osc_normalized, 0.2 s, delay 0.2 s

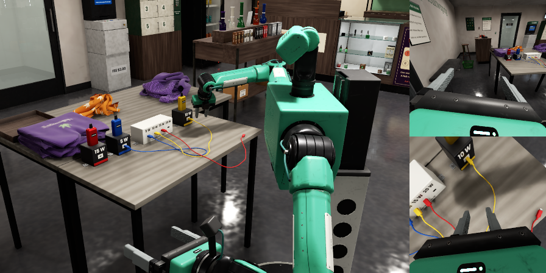R 407 -592 130, 13 -40 -91, -94 -34 1, 38. L 451 620 302, 78 -62 -7, -62 -76 -21, 110. Base. Camera 340 1202 772, 2 -92 -39, -100 -3 1

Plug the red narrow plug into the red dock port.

[-0.294, -0.040, -0.079, -0.005, -0.002, -0.212, 0.31, 0.000, 0.000, 0.000, 0.000, 0.000, 0.000, -1.00, 0.000, 0.000, 0.000]
